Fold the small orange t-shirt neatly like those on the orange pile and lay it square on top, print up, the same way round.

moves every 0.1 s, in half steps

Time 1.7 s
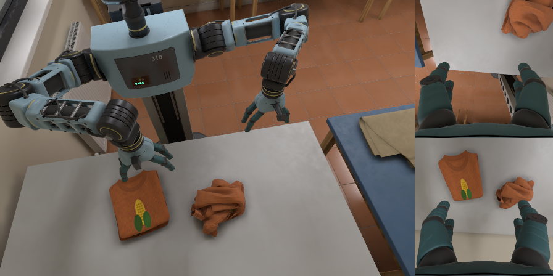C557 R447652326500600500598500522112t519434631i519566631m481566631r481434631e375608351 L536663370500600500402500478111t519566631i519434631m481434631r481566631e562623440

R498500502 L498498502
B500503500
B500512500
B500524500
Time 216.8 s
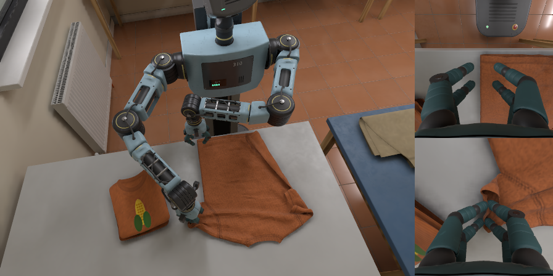C557 R469731313500600500593500464000t518500629i519511634m481508633r481494632e422667373 L475724392501600500599499514032t519524631i519476631m481476631r481524631e550670386

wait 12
L502504500
L502510500
L500516500
L500522500
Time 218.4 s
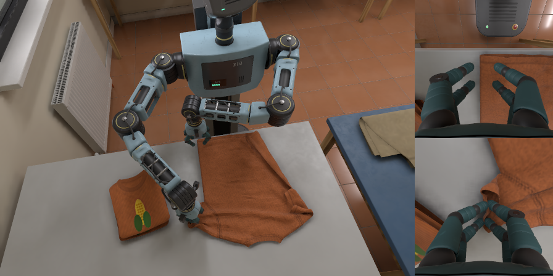C557 R469731313500600500593500464000t518500629i519511634m481508633r481494632e422667373 L475725392501600500599499514032t519524631i519476631m481476631r481524631e550670386

L500530500500498500500
L500534500
L500534500
L500532500500498502500
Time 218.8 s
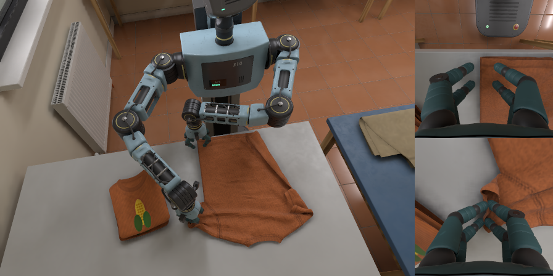C557 R469731313500600500593500464000t518500629i519511634m481508633r481494632e422667373 L474730392501600500599499514032t519524631i519476631m481476631r481524631e550672386

L500526500
L500520500
hold
hold
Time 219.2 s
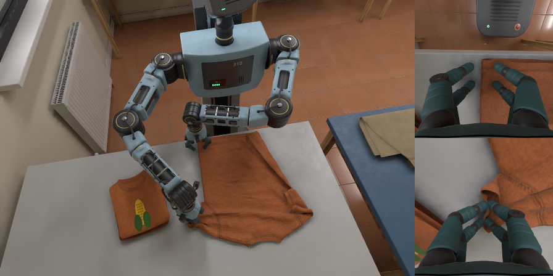C557 R469731313500600500593500464000t518500629i519511634m481508633r481494632e422667373 L474733391501600500599499515032t519524631i519476631m481476631r481524631e550674386

L502506500500500500500
Lt500498500i500504500m500503500r500496500
Lt500495499i500509498m500508498r500491498
Lt500493498i500512497m500512497r500488497
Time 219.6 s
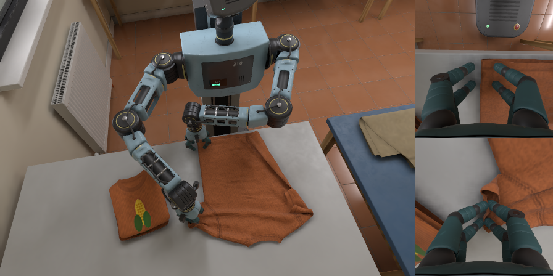C557 R469731313500600500593500464000t518500629i519511634m481508633r481494632e422667373 L474733391501600500599499515028t519523630i519479631m481478630r481522630e550674387

Lt500492498i500511497m500511497r500488497
Lt500486496i500519492m500520492r500479492
L502502502t500478491i500529484m500529484r500470483
L504502503t500478490i500529482m500529482r500470481
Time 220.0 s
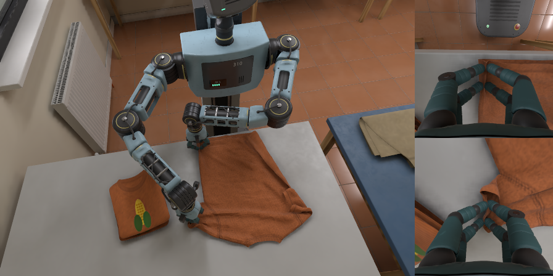C557 R469731313500600500593500464000t518500629i519511634m481508633r481494632e422667373 L474734391501600500599499515001t519512627i519494626m481492626r481508627e550674387

L506500503t500481491m500528483r500471482
L508500503i500525484
Li500526483m500528482r500471481
L508500503t500481490m500529481r500470480
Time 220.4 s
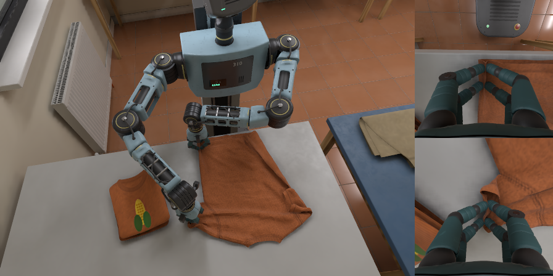C557 R469731313500600500593500464000t518500629i519511634m481508633r481494632e422667373 L475734391501600500599499515000t519510627i519494626m481492627r481508628e551674386

L508500503m500529480
L508500503i500527482
L508500503t500480490m500530480r500470479
hold
